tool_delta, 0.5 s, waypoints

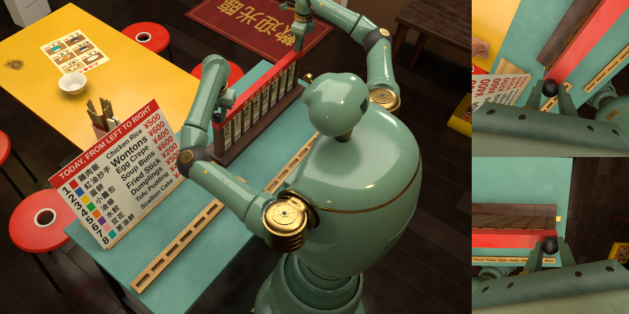R 245 1088 1334, 1 100 -1, 42 0 91, 29. L -54 1086 970, 0 100 1, 96 0 -29, 29. Base. Camera 2119, 0 80 60, 100 -1 0

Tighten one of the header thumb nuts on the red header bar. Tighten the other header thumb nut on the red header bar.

R501499500499499473511 L499499502500499466511 B500499500
